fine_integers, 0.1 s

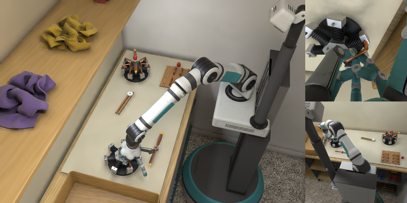R 532 516 130, 21 1 -98, 68 72 15, 6, tips 0 -10 146, 110 -36 130, 6 9 147, -7 9 147, 20 7 93. Base. Camera 178 1287 1487, 19 -65 -74, -96 -28 0
53170,51640,13022,10991,27392,1333,591,0,-1045,14621,11005,-3622,13021,611,930,14719,-670,908,14709,1988,663,9331,0,0,0

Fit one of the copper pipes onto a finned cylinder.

53222,51642,12575,11033,27347,1427,0,0,-165,14114,11126,-3669,12902,103,329,14296,-102,140,14179,1997,664,9398,1,9,-1
